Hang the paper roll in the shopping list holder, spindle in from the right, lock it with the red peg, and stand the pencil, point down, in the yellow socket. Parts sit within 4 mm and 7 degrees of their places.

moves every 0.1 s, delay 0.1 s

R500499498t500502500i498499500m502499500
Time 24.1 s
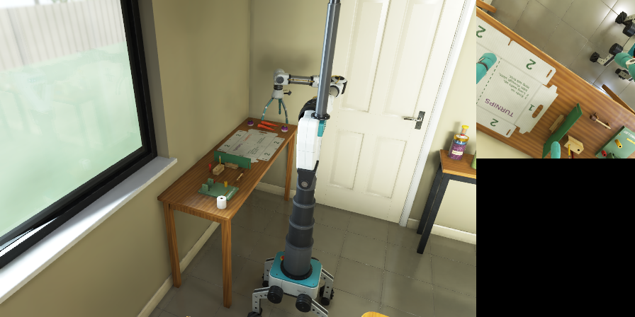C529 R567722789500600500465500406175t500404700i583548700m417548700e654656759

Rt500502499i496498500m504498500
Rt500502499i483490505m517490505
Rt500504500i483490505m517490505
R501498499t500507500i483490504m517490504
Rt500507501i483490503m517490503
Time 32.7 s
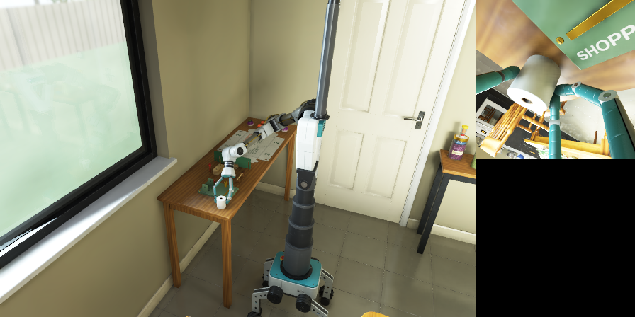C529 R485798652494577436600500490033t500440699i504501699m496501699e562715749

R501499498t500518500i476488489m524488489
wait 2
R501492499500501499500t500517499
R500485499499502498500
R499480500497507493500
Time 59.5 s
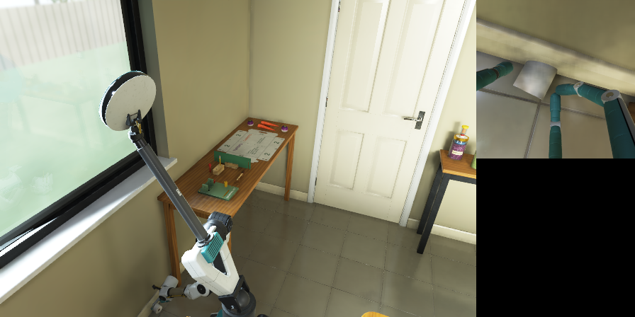C529 R372990633464589527561500579045t500428700i506503700m494503700e458873571

R497519501
R498515500
R498512498
hold
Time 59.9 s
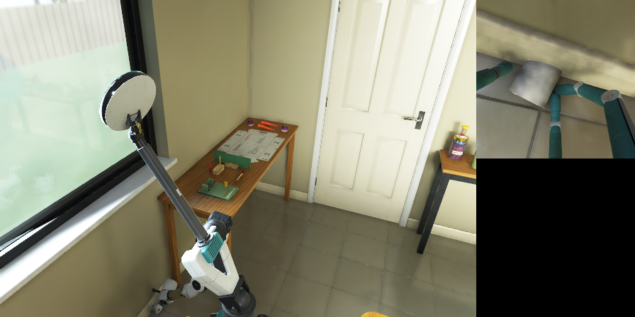C529 R371997634464589527561500579045t500428700i506503700m494503700e453873575

R499502498
hold
hold
hold
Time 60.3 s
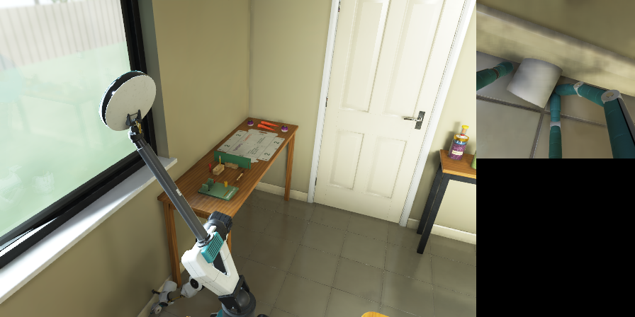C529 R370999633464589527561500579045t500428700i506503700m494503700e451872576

hold
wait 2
R501498501
hold
hold
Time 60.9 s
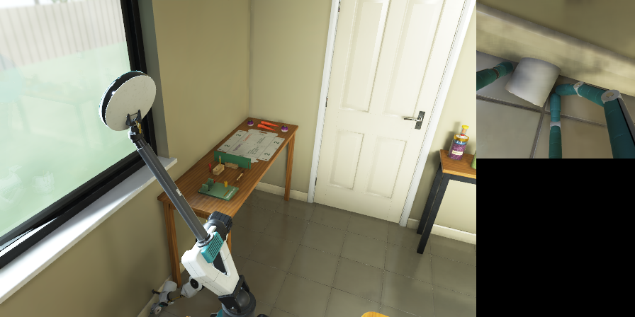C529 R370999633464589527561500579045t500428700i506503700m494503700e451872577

hold
Rt500501500i497499500m504498500
Rt500504500i496498500
hold
Rt500504500m503499499
Rt500504500
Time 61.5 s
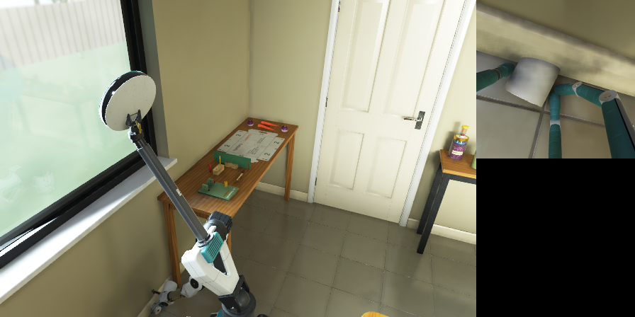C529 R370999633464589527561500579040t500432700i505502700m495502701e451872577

Rt500504500
Rt500504500
Rt500504500
Rt500504500
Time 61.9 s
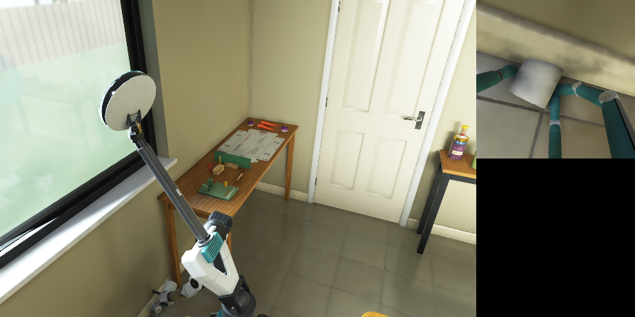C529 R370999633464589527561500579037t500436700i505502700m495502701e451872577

Rt500504500
Rt500500499i496498498m505498498
Rt500508500i487493494m513493494
Rt500516499i479488489m522488489
Rt500521499i474486486m527486486
